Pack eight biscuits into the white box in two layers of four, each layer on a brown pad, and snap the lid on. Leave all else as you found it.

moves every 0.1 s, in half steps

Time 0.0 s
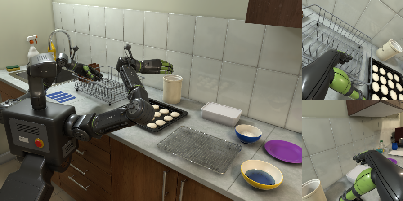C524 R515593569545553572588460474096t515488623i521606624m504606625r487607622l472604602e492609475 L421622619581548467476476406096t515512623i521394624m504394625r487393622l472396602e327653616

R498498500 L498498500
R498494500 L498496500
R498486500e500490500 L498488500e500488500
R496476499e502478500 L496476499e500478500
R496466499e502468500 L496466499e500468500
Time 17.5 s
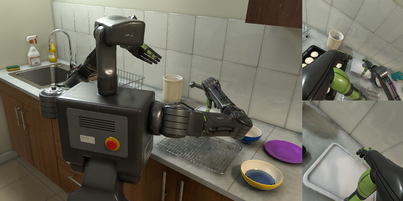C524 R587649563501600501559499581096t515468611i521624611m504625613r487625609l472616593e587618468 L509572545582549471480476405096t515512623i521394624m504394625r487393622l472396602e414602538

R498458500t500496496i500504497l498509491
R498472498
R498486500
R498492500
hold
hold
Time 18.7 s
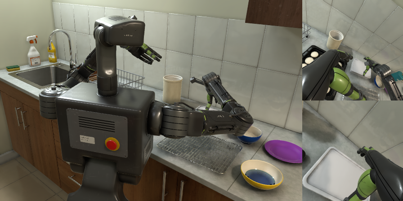C524 R587644563501600501559499581096t515466608i521628609m504628610r487628607l470622587e588615469 L509572545582549471480476405096t515512623i523395624m506394625r489456593l477449599e414602538

Lr502514463l504526456
Lr501501487l500503474
Ll500500492
R496498499502500500500t500503503i500494505m500494505r500495505l501494506 L498500500t500495501i500507501m500506500r500500496l500499495
R490498508503496505500t500510508i500488509m500488509r500489509l502489511 L498512510502500502500t500488501i500515501m500512500
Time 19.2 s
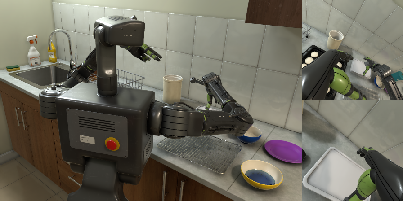C524 R586644563500600502558498581096t515467610i521624612m504625613r487625609l471618591e588615469 L509572546582549471481476405096t515509624i523399625m506397625r490460568l478461561e414602538

R481498521504492509500t500512509i500488509m500488509r500488509l501488510 L497528524505500505500t500487501i501514501m500512500
R468496538507486514500t500510506i500488508m500488508r500487508l500489508 L495550544507502507500t500489500i501504500m500511500
R457496550510482520500t500506503i500488507m500488507r500488507l500490507 L496568558509502508500t500495500i500503500m500505500
R453498558513480525500t500503502i500488506m500488505r500489505l500490506 L496578567510502510500t500495500
R453498560513480525500t500504502i500488504m500488502r500489502 L496578567512502511500t500485500i499509500m500506500r500499498l501500498
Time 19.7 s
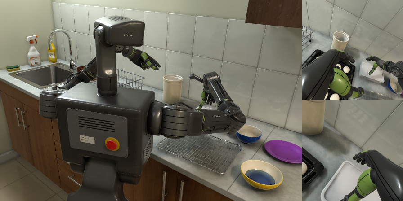C524 R576644576482598508545501589096t515480619i521605624m504605625r487606621l472600604e584617475 L508589560577558473481481404069t515495624i524411626m506410625r490460566l478461560e411609537

R453498558514480523500t500506504i500490502m500489501r500489501l500495503 L496578567512502511500t499500500i500501500m500501500r500499500l501500500
R454496554514480523500t500508504i500488501m500488500r500488500 L497578565510502512500t500504500i500498500r500500501
R465498542510484518500t500512504i500495500m500495500r500494500 L496578567510502512500
R476498528508490512500t500513503i500496500m500495500r500495500l501494503 L496578567512502511500
R487496512t500511501i500496500m500496500r500496500l501498501 L497578565512500511500
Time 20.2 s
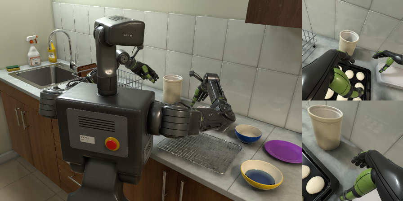C524 R567644587465593513532499595084t515494624i521593626m504593625r488593621l472596607e576618483 L508609578571567477480488403069t515495625i523411626m506411625r490460566l479461560e410617535

Rt500502501i500499500m500499500l501496502 L497578565512500511500
Rt500505501i500497500m500498500l500498501 L497578565512500511500
Rt500503500i500499500 L496578567512500513500e521506498
Rt500505499i500501500m500499500 L498576567512502513500e529500500
Rt500499500i500498500m500498500 L497572563510502510500
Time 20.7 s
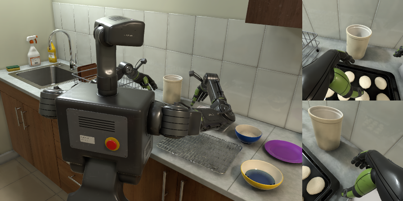C524 R567644588464593513532499595073t515502625i521590626m504590625r488590621l472592608e576618483 L508634598561577483478496402070t515496624i523411626m506411625r490460566l479461560e415620534

Rt500500499i500499500m500499500 L496556548509500508500
Ri500501500 L497534532507498506500
Rt500506500i500499500m500499500 L499514514
Rt500499500i500500499m500501500
R496498497t500504500i500497500m500499500 L496496497
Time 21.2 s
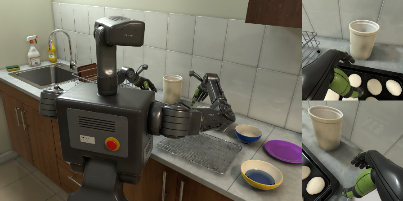C524 R567644588464593513532499595070t515503625i521588625m504589625r488590621l472592608e576618483 L508641605559580486479499402070t515496624i523411626m506411625r490460566l479461560e420620534

Rt500500499i500501500m500501500
Rt500501500
hold
L496496497
L497494495
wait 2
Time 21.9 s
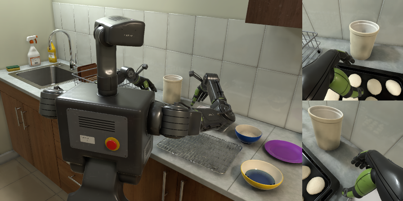C524 R566644588464593513532499595070t515504625i521589625m504589625r488590621l472592608e576618483 L508640604559580487479499402070t515496624i523411626m506411625r490460566l479461560e420620534

hold
B500500497
B500500485
B500500468
B500501452
B499501442
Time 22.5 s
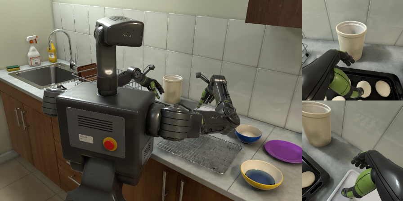C524 R579644579466593516540499592070t515504625i521589625m504589625r488590621l472592608e579618474 L522640600557580482471499404070t515496624i523411626m506411625r490460566l479461560e428620538

B499501436
B499500435
B500500439
B500500449
B500501463
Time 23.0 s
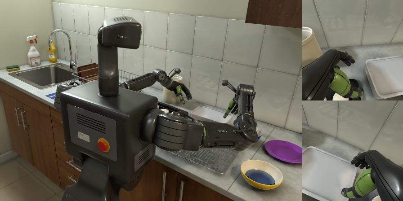C524 R609644548470592524560499580070t515504625i521589625m504589625r488590621l472592608e585618446 L558640582551580469450499414070t515496624i523411626m506411625r490460566l479461560e452620543

B500501480
hold
hold
hold
hold
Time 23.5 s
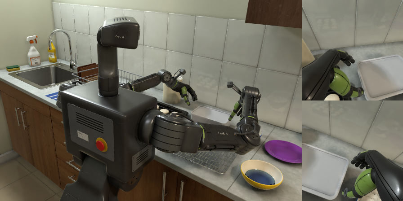C524 R612644544471593524563499578070t515504625i521589625m504589625r488590621l472592608e585618443 L562640580550580467447499415070t515496624i523411626m506411625r490460566l479461560e456620544

hold
hold
hold
hold
R496508499 L496506499
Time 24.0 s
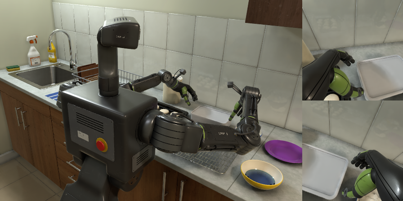C524 R612644544471593524563499578070t515504625i521589625m504589625r488590621l472592608e585618443 L563641580550580467447499415070t515496624i523411626m506411625r490460566l479461560e456620544

R496522499 L496518497
R496536499 L499534496
R494544499 L501544496
R492542500 L499548496500502500500
R491530502 L499542496
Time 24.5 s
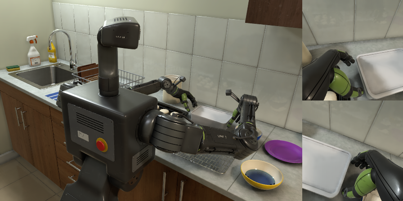C524 R611655544471593524563499578070t515504625i521589625m504589625r488590621l472592608e584623442 L563652579550580467446499416070t515496624i523411626m506411625r490460566l479461560e456625542

R493520503 L501534494
R494512501 L501526494
L501518496
L501508496
R496496501 L501502496
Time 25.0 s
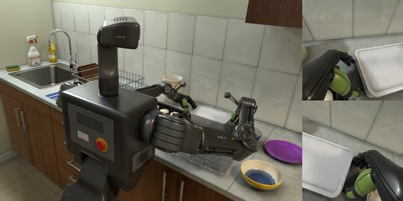C524 R611657544471593524563499578070t515504625i521589625m504589625r488590621l472592608e583624442 L564657578550580467446499416070t515496624i523411626m506411625r490460566l479461560e457627540

R491496502 L501500494
R487498505 L506498491
R484498509 L511496488
R482498510 L513496488
R477496514 L515496485
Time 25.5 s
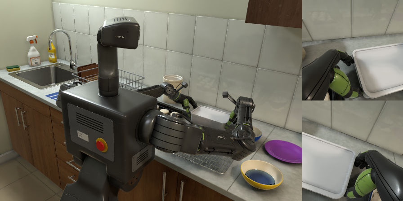C524 R609657546472593525564499577070t513505625i518590625m504589625r488590621l472592608e582625443 L566657577550580467447499415071t513496624i521410625m506411625r490460566l479461560e459627539

R477498514500498500500 L516496483i503501500
R477498514t504499500 L514496482t503499500i503502500
R477498514495496495500i505499501 L514498482t505499500i505502500
R475496513490496488500t506499500i506499501
R475496513488496481500t507499500 Lt506498501i506503501
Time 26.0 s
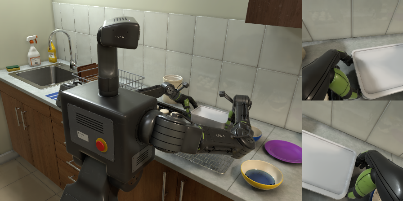C524 R609657546477595521564499576070t511505624i517590625m504589625r488590621l472592608e582624445 L567658577550581468448499415072t511497624i520409625m506411625r490460566l479461560e460627539

R474496515486494479500t508499500i507498500 Lt507498501i506503501
R472496515486494481500t508499500 Lt508497501i507503501
R472496515487494485500t508499500i506498500 L512496480t508497501i506504501
R472496515492494490500t508499500i506498501 Lt509497501
Rt509499501 Li507505501
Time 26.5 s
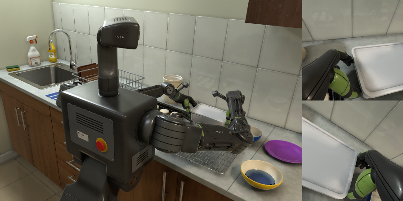C524 R609657546492599510565498576070t513504624i518590625m504589625r488590621l472592608e581621448 L566658577550581468448498415071t512496624i521409625m506411625r490460566l479461560e460627539

Ri507497501 Lt507497500i506502500m500501500
Rt509500501 Lt504491500i503504500m500504499r500500498l500500499
R475500513t510494500i508503501m500506500r500507500l500505498 L515496479t504487500i502506500m500506499l500500498
R482500509t510481497i510517498m500518499r500515500l500513494 L508496483t504491501i502505501m500503500
R491500502t509470490i511532488m500526493r500526493l500521487 L500496490t506499501i502503501m500497501r500500501l500501500
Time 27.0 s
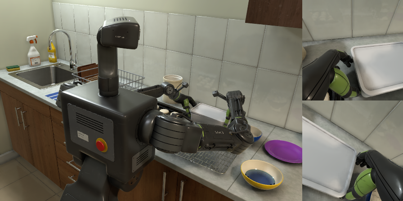C524 R609657546492599510564498577095t519491623i523602625m504602625r487601622l472600605e582621448 L566658577550580468448498415065t511491624i520406625m506415625r490460564l479461558e459627539

R504498493t505463478i510536479m500529486r500531485l498525480 L490494500t505505501i502502501m500493501l500500501
R515486485t500473476i508529479 L478488508t502508500i503502500
R516462483t493488489i505520481m500512491 L475468511i503500500l500500501
R508440489t495494495i494502498m500505497l498506494e510468502 L482446509
R494432501t497502501i490493506l499504496 L489428506
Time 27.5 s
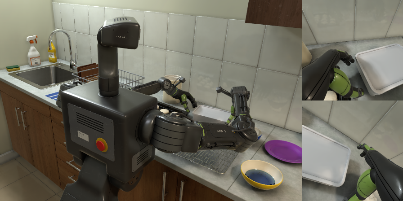C524 R612648544492599509563498578096t516464607i528636602m504628611r487628607l470621588e584618446 L562650580550580467446499416074t515498625i523409625m506409626r490460566l479461560e456626541

R477438514498498498500i491490509 L487422505e496460518
R447458538495496495500 L479416514
R421480557492496490500i498497502 L467418524
R407490567492496490500 L469434520
R411492563492498490500 L477456514
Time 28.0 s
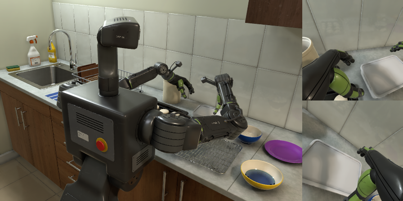C524 R595641556498600504560498580096t515466608i521627609m504628611r487628607l470623586e578612458 L557630584550580467446499416074t515498625i523409625m506409626r490460566l479461560e453616546

R431492547493498493500 L489476504
R455494530497498495500 L496490499
R479496514
hold
hold
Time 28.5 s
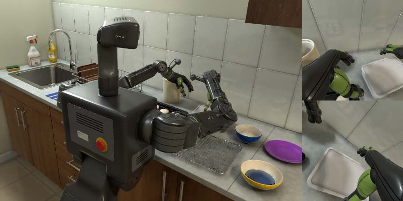C524 R587640563501600501559498580096t515466608i521627609m504628611r487628607l470623586e571610467 L556629584550580467446499416074t515498625i523409625m506409626r490460566l479461560e452615547

hold
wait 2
R499498496
R501498496 L499498496
R501498496
hold
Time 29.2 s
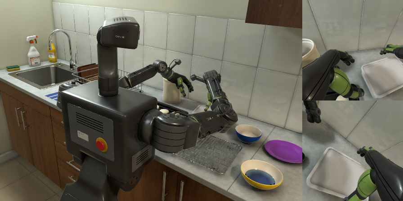C524 R587640562501600502559498581096t515466608i521627609m504628611r487628607l470623586e571610466 L556629584550580467446499416074t515498625i523409625m506409626r490460566l479461560e452615547

hold
R500506500500496498500
R504516503500494498500
R507530506498490500500
R508538510500484500500
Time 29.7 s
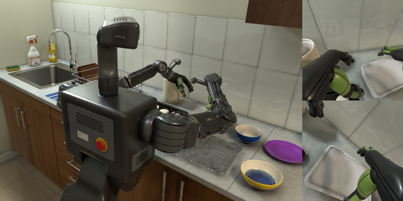C524 R588646564501600501554499584096t515466608i521627609m504628611r487628607l470623586e571611467 L556629584550580467446499416074t515498625i523409625m506409626r490460566l479461560e452615547

R507536507500488500500
R504528503500494500500
R498520500
R498516498
R498510498e498500502
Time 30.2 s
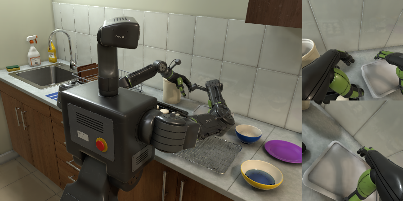C524 R589653565501600501550499587096t515466608i521627609m504628611r487628607l470623586e569615467 L556629584550580467446499416074t515498625i523409625m506409626r490460566l479461560e452615547

R498506498e498498502
R498502498e497496504
Re495498503
hold
hold
Rt500502503i500494505m500493505r500494505l502495505
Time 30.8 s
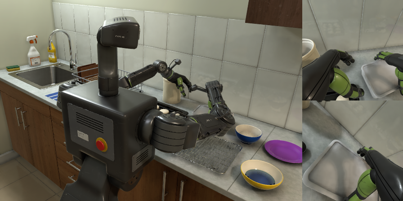C524 R589654565501600501550499586096t515466608i521627609m504628611r487628607l470623586e570614467 L556629584550580467446499416074t515498625i523409625m506409626r490460566l479461560e452615547

Rt500510508i500488509m500487509r500488509l502490510
Rt500511508i500488509m500488509r500488509l501490509
Rt500508506i500497502m500498502r500495503l500496504
Rt500503501i500500499m500502497 L498498498
Rt500505502i500498499m500501497
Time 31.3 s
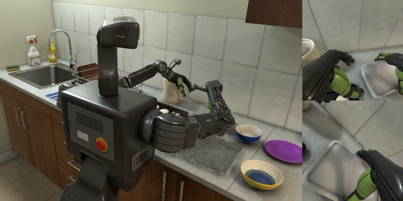C524 R589653565501600501550498587096t515470613i521621615m504621617r487620614l471614595e570614467 L556629584550580467446499416074t515498625i523409625m506409626r490460566l479461560e452615547

Rt500507503i500496501m500499499r500499501
Rr500499500
Rt498507504i500493504m500495503r500497501l501498502
Rt498506503i500492505m500494503
Rr501497501
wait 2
R499496496
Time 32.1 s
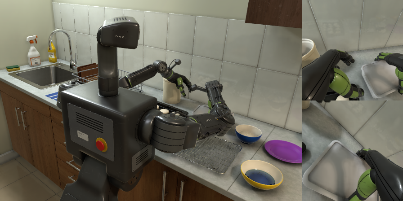C524 R589653565501600501550498586096t516473614i521620615m504620617r488620613l472612597e570614467 L556629584550580467446499416074t515498625i523409625m506409626r490460566l479461560e452615547

R498494498
R498488498
R498480498
R499472496t498505503i500494503r500498501
R499464494
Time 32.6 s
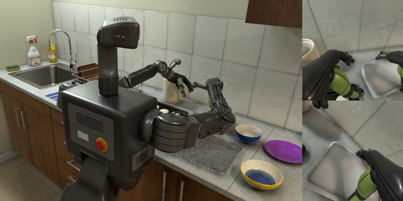C524 R589649565501600501550499586096t515473615i521620615m504620617r488620613l472612597e570613467 L556629584550580467446499416074t515498625i523409625m506409626r490460566l479461560e452615547

R500452488
R496444479500502500500t499504502
R477442454500504500500
R458448428500508500500
R448450414500510500500
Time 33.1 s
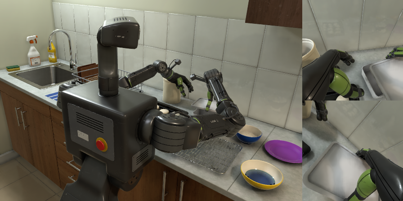C524 R583636553502600502554498584096t515473615i521620615m504620617r488621613l472612597e577611460 L556629584550580467446499416074t515498625i523409625m506409626r490460566l479461560e452615547

R447450411500510500500t499503501m501494502r500497502e534496454
R446452413498510502500
R448454418498510502500
R458462436498508502500r500496502
R472474457498506502500
